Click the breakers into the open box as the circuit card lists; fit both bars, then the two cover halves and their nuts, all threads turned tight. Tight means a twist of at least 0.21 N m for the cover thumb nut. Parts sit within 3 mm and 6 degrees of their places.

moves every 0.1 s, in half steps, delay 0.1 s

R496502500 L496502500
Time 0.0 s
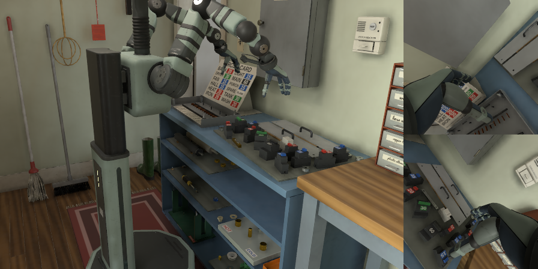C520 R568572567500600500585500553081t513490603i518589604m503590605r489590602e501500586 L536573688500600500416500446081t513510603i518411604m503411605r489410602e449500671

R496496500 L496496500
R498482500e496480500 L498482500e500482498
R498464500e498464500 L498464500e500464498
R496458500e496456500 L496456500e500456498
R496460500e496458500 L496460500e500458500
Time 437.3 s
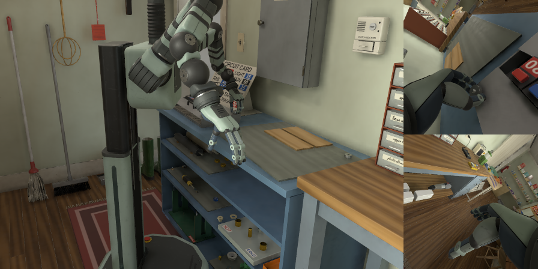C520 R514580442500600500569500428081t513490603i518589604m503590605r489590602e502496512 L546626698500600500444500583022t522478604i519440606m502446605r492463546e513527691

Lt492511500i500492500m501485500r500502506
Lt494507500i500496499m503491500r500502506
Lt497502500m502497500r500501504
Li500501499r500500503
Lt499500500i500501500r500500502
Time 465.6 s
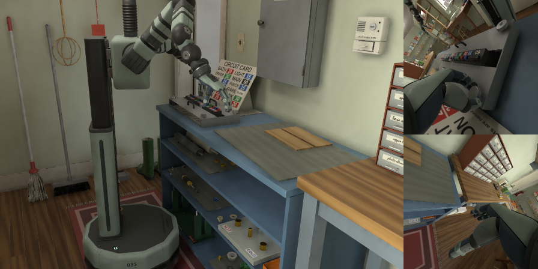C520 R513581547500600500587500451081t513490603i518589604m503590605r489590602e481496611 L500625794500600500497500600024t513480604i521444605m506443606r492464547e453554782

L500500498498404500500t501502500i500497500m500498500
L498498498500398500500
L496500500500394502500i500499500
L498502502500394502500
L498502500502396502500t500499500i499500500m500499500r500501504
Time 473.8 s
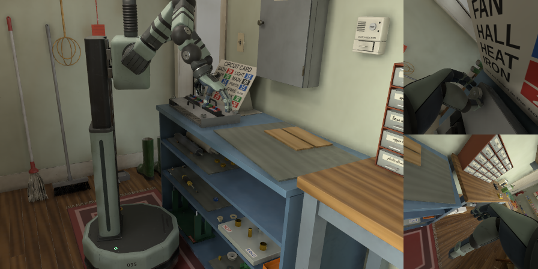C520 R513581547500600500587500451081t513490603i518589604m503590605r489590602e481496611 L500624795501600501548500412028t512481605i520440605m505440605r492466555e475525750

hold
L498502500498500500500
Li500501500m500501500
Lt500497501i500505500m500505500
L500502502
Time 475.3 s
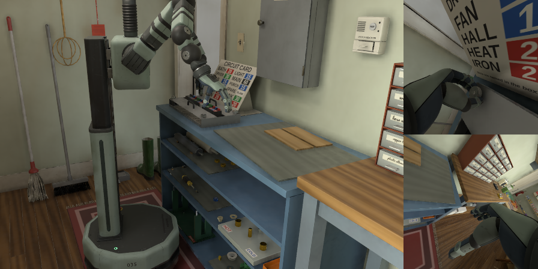C520 R513581547500600500587500451081t513490603i518589604m503590605r489590602e481496611 L500625795500600500489500401020t514478604i520445606m504446605r492466551e469517754

L500504502500602498500t500477492m501509496r500500498
L500502502500598498500
L500504502500596498500
L500504500500598498500t499477492r500499498
L500502500500602498500
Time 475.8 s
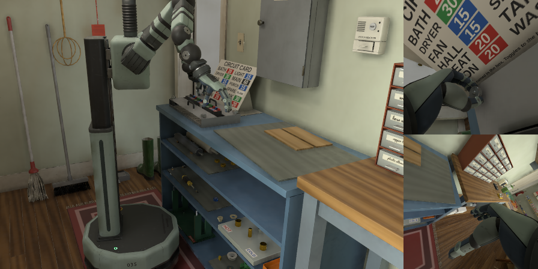C520 R513581547500600500587500451081t513490603i518589604m503590605r489590602e481496611 L500625795500600500413500451020t514478604i519445606m505446605r492466549e455516770

L500504500500606498500
L500504500500608498500
L500502500500608500500i499511496r500499499
L500502500500608500500
L500504498500608498500
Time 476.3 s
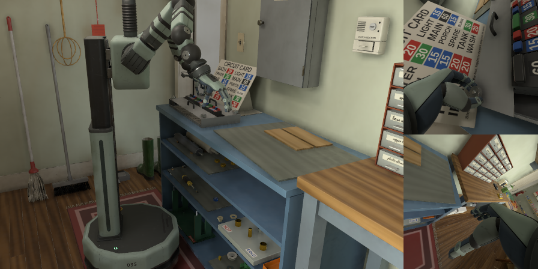C520 R513581547500600500587500451081t513490603i518589604m503590605r489590602e481496611 L500625795500600500412500548020t514478604i520445605m505446605r492465547e453530779

L500502498500602498500
L500502498500598500500
L498504498502594500500e493582513
L498504500504598498500
L496502500502592500500
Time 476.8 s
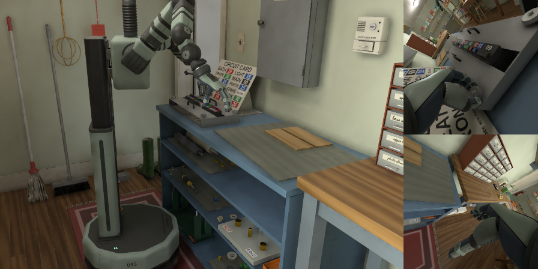C520 R513581548500600500587500451081t513490603i518589604m503590605r489590602e481497611 L500626794501600500489500599020t514478604i520445605m505446605r492464547e453553783

L496502500500554502500
L498502500500518502500t499478492r500499500
hold
hold
L498502500500498502500t500485496i499508498m500507498
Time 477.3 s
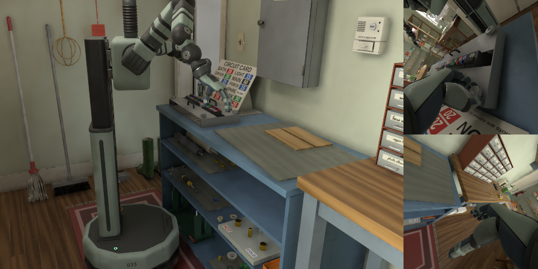C520 R513581547500600500587500451081t513490603i518589604m503590605r489590602e481497611 L500625794501600500522500597020t512477604i520445605m505445605r492463547e455557781

L498502500500492502500t501496499i500502499m500503499
L498502500500474500500t501501500i500499500m500501500
L498502500500456500500m500500499
L498502500500438500500t501501500i499499500m500500499
L498502498500424500500m500500499
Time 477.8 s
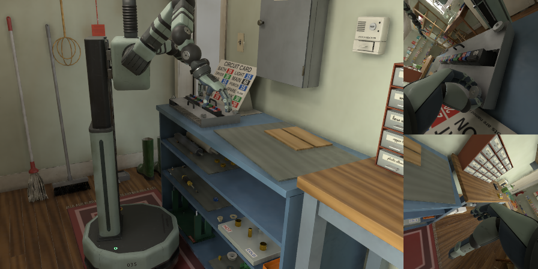C520 R513581547500600500587500451081t513490603i518589604m503590605r489590602e481497611 L500626795500600500498500600024t512479604i521443605m505443605r492463547e452553783

L500500496498414500500t501502500i500498500m500498500
L500498498498404500500t501502500i500498500e505398482
L498498500500396502500t501502500
L496500500500394502500
L498502500500394500500r500501502
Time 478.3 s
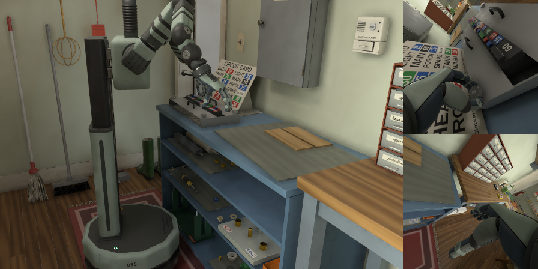C520 R513580548500600500587500451081t513490603i518589604m503590605r489590602e481496611 L500625795500600500427500569028t513482604i521441605m505441605r492463547e453533780

L500502500500396500500t500499500r500502505
L498502500500396502500r500503505
L500502500502396502500r500502506
L500500498502398502500
L500500498500402500500r500500503
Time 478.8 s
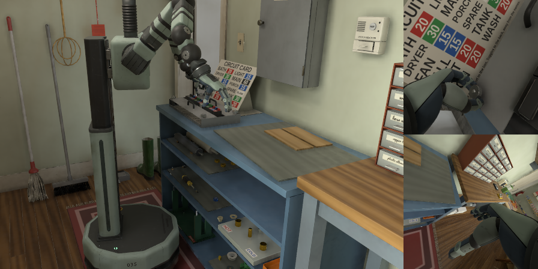C520 R513580548500600500587500451081t513490603i518589604m503590605r489590602e481497611 L500626795500600499404500474028t513481604i520440605m505441605r492466552e454517771

L500500498500404500500
L500502498500406502500
L502502500500404502500
L502502500502398502500
L502502498502394502500
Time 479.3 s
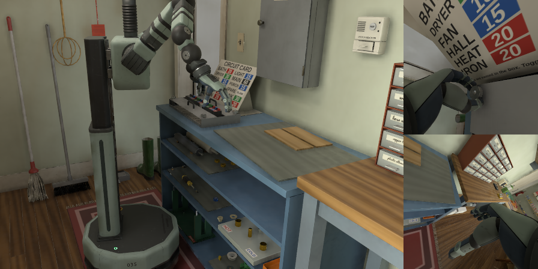C520 R513581547500600500587500451081t513490603i518589604m503590605r489590602e481497611 L500625796500600499463499407029t512482604i520440605m505441605r492466555e467516756

L502504498500392502500
L500504498500400500500
L500504498500436500500
Lt501498500
L498504498
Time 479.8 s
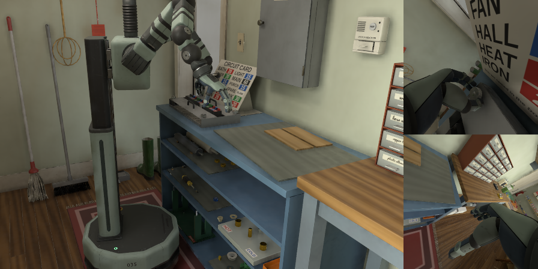C520 R513581547500600500587500451081t513490603i518589604m503590605r489590602e481496611 L501625795501600501548500412029t512482604i520440605m505441605r492466555e476526750

Lt500499500
hold
hold
Li499504500m500503500
Li499505500m500505500
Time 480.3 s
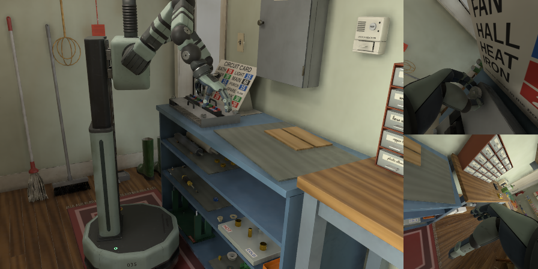C520 R513581547500600500587500451081t513490603i518589604m503590605r489590602e481496611 L500625795500600500548500412028t513481604i520440605m505441605r492466555e476526749

Li500505500
Li500505500m500505500
L498502500500502500500t500495499i500502499m500502499
L498502500500506500500t501486497i499505498m500505498r500500499
L498502500498524500500t502478494i499508497m499508496r500500497
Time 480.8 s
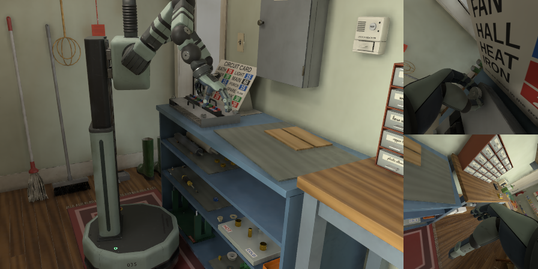C520 R513581547500600500587500451081t513490603i518589604m503590605r489590602e481496611 L500625795500600500546500411023t513480604i520445605m505445605r492466555e476526749

L498502500498546500500t502477493i498510497m499510496
L496502502500574498500i498511497m500511496
L496502502500596498500t501478493m500511496r500500498
L498502502500602498500m500510496r500500498
L498504502500604498500r500500498
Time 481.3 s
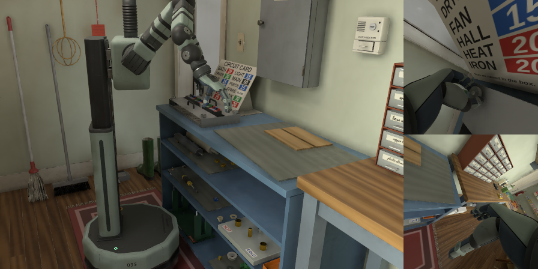C520 R513581547500600500587500451081t513490603i518589604m503590605r489590602e481496611 L500625795500600500476500403020t514479604i519446605m505446605r492466551e469517754

L498504500500602498500
L496502502500598498500t499478492r500500498
L496504502500598498500
L498504502500600498500
L498502502500602498500r500499499
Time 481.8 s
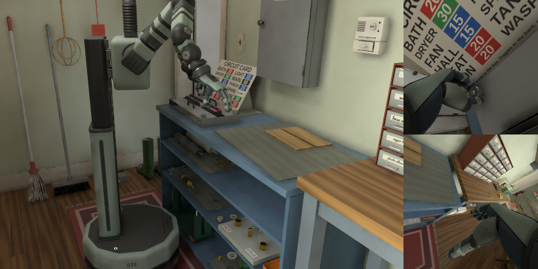C520 R513581547500600500587500451081t513490603i518589604m503590605r489590602e481496611 L500625795500600500407500463020t514478604i519445605m504446605r492466549e455516770

L498502502500606498500
L498502502500608498500
L498502502500608498500t498478493r500499499
L498502502502608498500
L498502500500608498500
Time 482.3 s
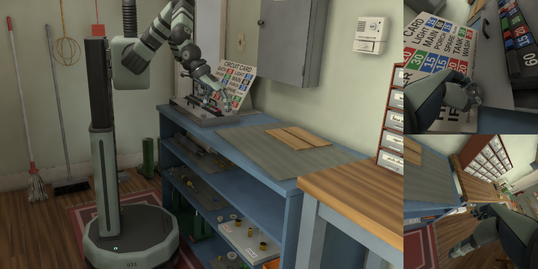C520 R513581547500600500587500451081t513490603i518589604m503590605r489590602e481497611 L500625794501600500420501560020t514478604i520445605m504446605r492465547e453531779

L500502500500602500500
L498504500502594500500
L498504500502590498500t497478492r500499500e491578513
L498502502502596498500
L496502502502588500500
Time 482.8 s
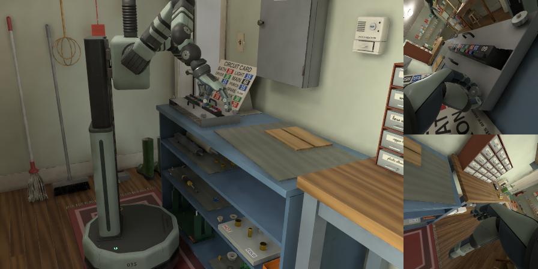C520 R513580547500600500587500451081t513490603i518589604m503590605r489590602e481496611 L500626794501600500499500600020t513478604i520445605m505446605r492464547e453554783

L498502502500554500500
hold
hold
L498502500502498502500t500482494m500510496
L498502500502492502500t500492498i500505499m500505499
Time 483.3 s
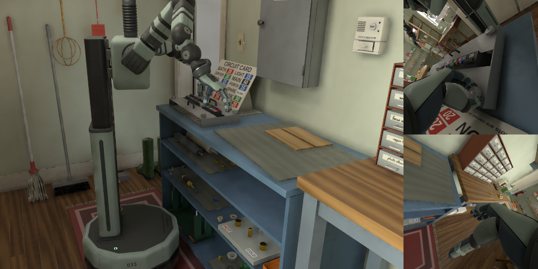C520 R513581547500600500587500451081t513490603i518589604m503590605r489590602e481496611 L499626794501600499522501597020t511477604i520445605m505445605r492464547e455558781

L498502500500474500500t501500500i500499500m500501500
L500502500500454500500t501500500m500499500
L500502502500438502500t501500500i499499500
L500502500500426502500t500501500i499499500m500499500
L500502496498418500500t500502500i500499500m500499500
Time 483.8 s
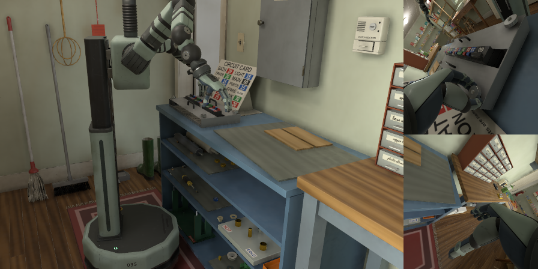C520 R513581547500600500587500451081t513490603i518589604m503590605r489590602e481496611 L500626795500600500484500599024t512479604i520443606m505443606r492464547e452553783

L500500498498406500500t500503500i500498500m500498500e509400481
L498500502500396502500
L496500502502394502500
L496500500502396500500t501499500r500501503
L498500500500394500500r500501504
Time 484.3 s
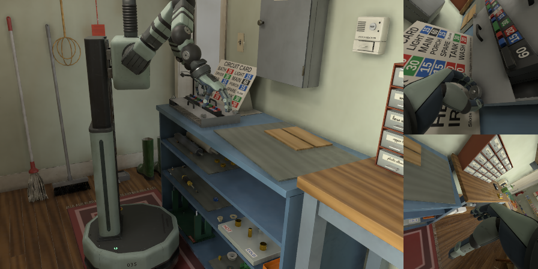C520 R513581547500600500587500451081t513490603i518589604m503590605r489590602e481496611 L500626795500600500407500536029t512482604i520441606m505441606r492464548e454526777

L498502498500396502500m501500500r500501504
L500502498500396502500r500501504
L500502498502398500500r500501504
L500502498502402500500
L500502498500404502500r500501502
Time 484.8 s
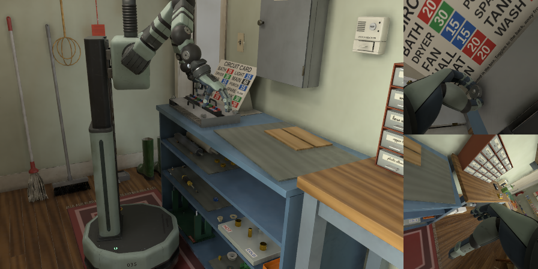C520 R513581547500600500587500451081t513490603i518589604m503590605r489590602e481496611 L500626796500600500419500441028t512481604i520441606m505441606r492466554e459515765

L500502498500404502500
L502502498500402500500
L502502500500400500500
L502502500500396502500
L502504498500392502500
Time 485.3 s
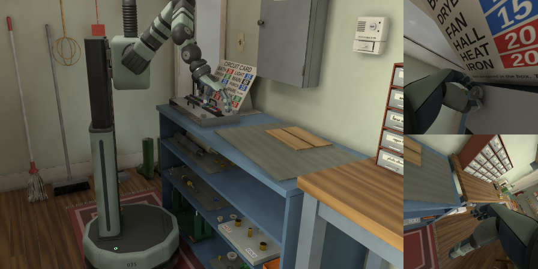C520 R513581547500600500587500451081t513490603i518589604m503590605r489590602e481496611 L500625796501600500499500400029t512482604i520441606m506441606r492466555e472519751

L500504498500396502500
L500504496500432502500t501498500
L500506496498474500500
hold
hold
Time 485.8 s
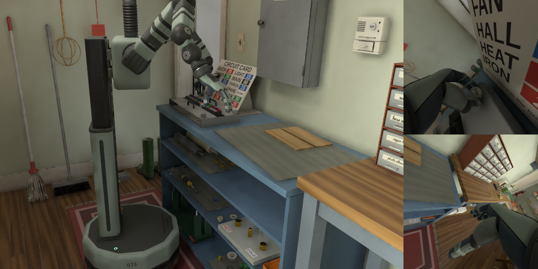C520 R513581547500600500587500451081t513490603i518589604m503590605r489590602e481496611 L500625795501600500549500413028t512481604i520441606m506441606r492466555e476526750

hold
hold
Lt500497500i500504500m500504500
Lt500495500i500506500m500506500
L498502500500502500500t500499500i500506500
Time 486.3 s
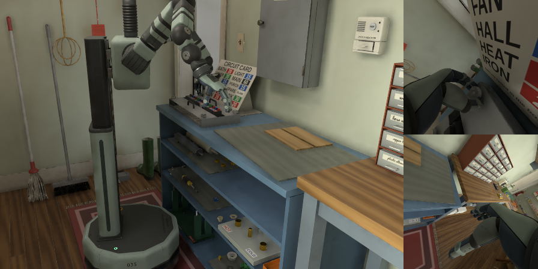C520 R513581547500600500587500451081t513490603i518589604m503590605r489590602e481496611 L500625795501600500548500412024t512480605i520443606m506443606r492466555e476526750

Lt500499500i500502500m500501500
Lt501490498i499505498m500504498
L500502500500504500500t502481495i499508497m499508496r500500498
L498502500500524500500t503475492i498511496m499511495
L498500500500546500500t503477492r500500497
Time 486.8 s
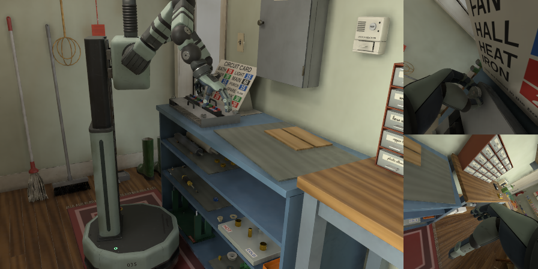C520 R513581547500600500587500451081t513490603i518589604m503590605r489590602e481496611 L500625795500600500544500410021t512479604i520445605m505445605r492466554e476526749

L498502502500574500500t502477492i498512496
L498502502500596498500r500500498
L498502502500604498500r500500498
L498502502500606498500
L498502502500600498500t500478492r500500498
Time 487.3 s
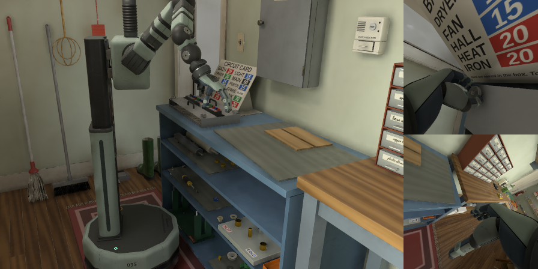C520 R513581547500600500587500451081t513490603i518589604m503590605r489590602e481496611 L500626795500600500465500406020t514478604i519445605m505446605r492466551e470517753

L498502500500596498500
L498502500500598498500r500499498
L498502502500602498500
L498502502500604498500
L500502500500606498500
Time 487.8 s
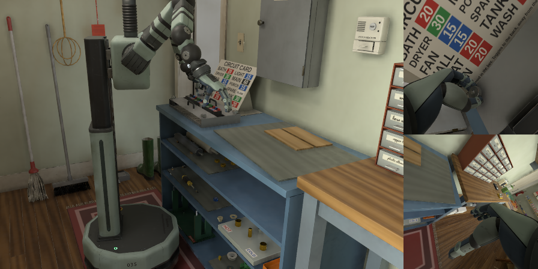C520 R513581547500600500587500451081t513490603i518589604m503590605r489590602e481496611 L500626795500600500404500473020t514478604i519445605m505446605r492465548e456517769

L500502500500608498500t499478492r500499499
L500502500500608498500
L500502500500608498500
L500502500500608500500
L498502498500602500500
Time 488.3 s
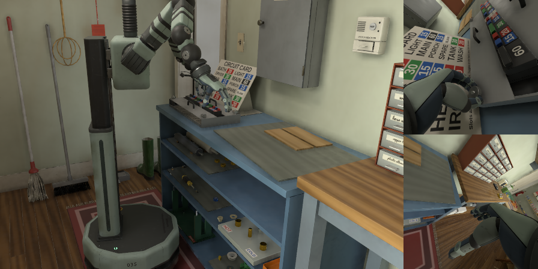C520 R513580547500600500587500451081t513490603i518589604m503590605r489590602e481496611 L500626794501600500433500575020t513478604i519445605m505446605r492464547e454536780

L498502498500590500500
L498502500502582500500e489580517
L498502502502588498500e498566504
L496502502500592500500t498478493r500499499
L496500500500562500500
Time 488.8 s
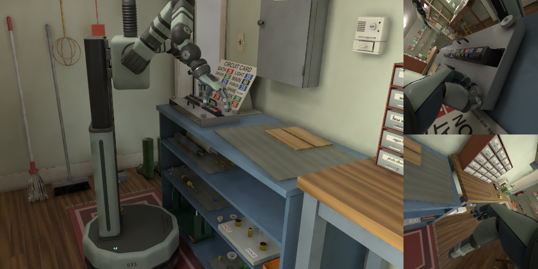C520 R513580547500600500587500451081t513490603i518589604m503590605r489590602e481496611 L500626794501600500504500600020t513478604i520445605m505446605r492464547e453553783

hold
hold
hold
L498502500500498502500t499482495i499510497m500509497
L500502500500492502500t500493498i500504499m500504499
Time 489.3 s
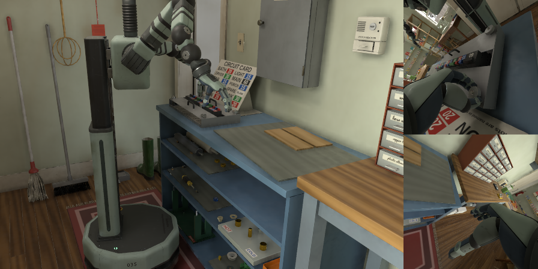C520 R513580547500600500587500451081t513490603i518589604m503590605r489590602e481496611 L499626794501600500522500598020t511478604i520445605m505445605r492463546e455558781

L500500500500474500500t501500500i500499500m500501500
L500502500500456500500t501501500m500500499
L500502500500440500500t501501500i499499500m500500499
L498502498498428502500t500501500m500499500
L498502496498420502500t500502500i499498500m500497500
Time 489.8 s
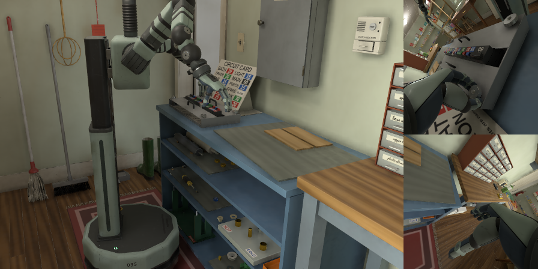C520 R513581547500600500587500451081t513490603i518589604m503590605r489590602e481496611 L500626794500600500478500597025t511480604i520442605m505443605r492463546e452550783

L500502496498408502500t501502500
L500500500500398500500
L498500502502394500500i500498500
L496500500500394500500i500499500
L496502500500394502500t500499500r500501502
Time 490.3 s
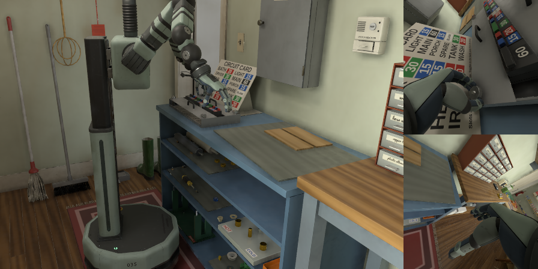C520 R513581547500600500587500451081t513490603i518589604m503590605r489590602e481496611 L500626795500600500412500547029t512482604i519441605m505441605r492463546e455531778

L498502500500396502500t500499500i501500500r500502505
L500502498502396500500r500503505
L500502498502396502500r500502505
L500502498500400502500m501500500r500500504
L500502500500404500500
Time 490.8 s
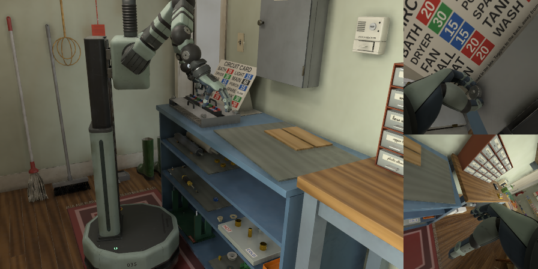C520 R513581547500600500587500451081t513490603i518589604m503590605r489590602e481496611 L500626795500600500413499451028t512482604i520441605m505441605r492467552e458516767

L500502500500402500500r500500502
L502502500500400502500
L502502498500396502500
L500502498502394502500
L500504498502392502500
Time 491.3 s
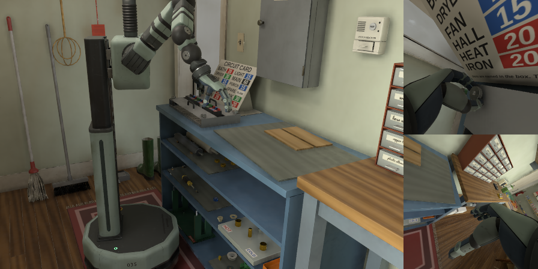C520 R513581547500600500587500451081t513490603i518589604m503590605r489590602e481496611 L500625795500600500500500400029t512482604i520441605m506441605r492466555e473519750

L502504498500396502500t501499500
L500504498498434500500
L500504498498476500500
L498504498
hold
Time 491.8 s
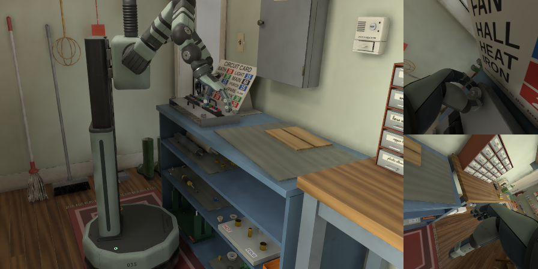C520 R513581547500600500587500451081t513490603i518589604m503590605r489590602e481496611 L500625795500600500549500413028t513481604i520441605m506441605r492466555e476526749

hold
hold
Lt500497500i500503500m500503500r500500501
Lt500495500i500505500m500505500
L498502500500502500500i500505500
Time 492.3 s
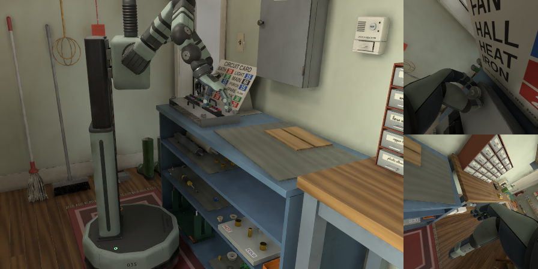C520 R513581547500600500587500451081t513490603i518589604m503590605r489590602e481496611 L500625795500600500548500412026t513480604i520442605m506442605r492466555e477526749

Lt500501500i500505500m499500500
Lt500493498i499503499m500503499r500500499
L498502500500504500500t502479493i498509497m499510496r500500498
L498502500500524498500t503468487i498514494m499515493r500500497
L498502500500546498500t502475491i498512496m499512495
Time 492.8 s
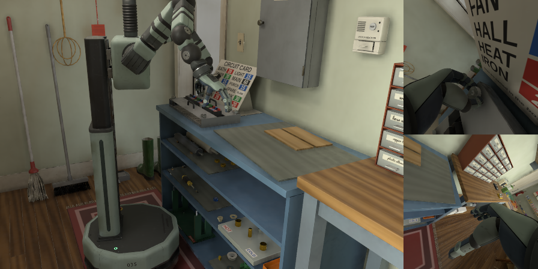C520 R513581547500600500587500451081t513490603i518589604m503590605r489590602e481496611 L501626795500600500544500410021t513478604i520445605m505444605r492466555e477526748

L496500500500566500500r500500498
L496500502500580500500t501473490i498513496m501513495r500500498
L496502502500588498500t501470487i498515495m501515494r500500498
L496502502500588498500t501466485i498516494m500516493r500500498
L496502502500588498500r500500498
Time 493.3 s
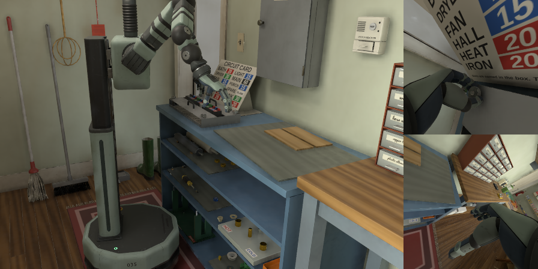C520 R513581547500600500587500451081t513490603i518589604m503590605r489590602e481496611 L500626795500600500476500403019t514477604i520446605m506445605r492466551e472518751

L496502502500586498500r500500498
L496502504502578498500t501467484r500500498
L496500504502570500500
L498500504500564500500
L498502506500564498500t500468485m501517492r500499499
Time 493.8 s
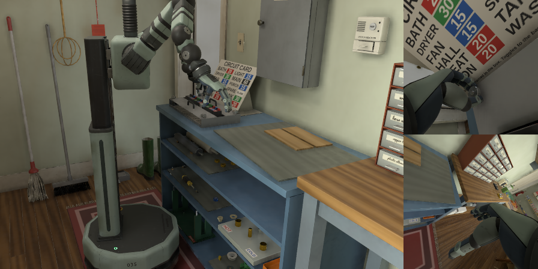C520 R513581547500600500587500451081t513490603i518589604m503590605r489590602e481496611 L500626794500600500417500444019t515476604i520446605m504445605r492466549e461515763

L498502506500564498500
L498500506500564500500
L498500504500564500500
L500502504500564498500t499467484m498516492r500499499
L500500504500566498500
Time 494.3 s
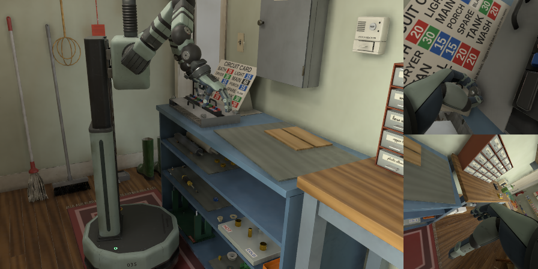C520 R513581547500600500587500451081t513490603i518589604m503590605r489590602e481496611 L500626794500600500400500508019t514477604i520446605m507445605r492465548e455522774

L500500504502564498500
L500502504502564498500
L500500504500564498500
L502500504500564498500
L502500504500566498500
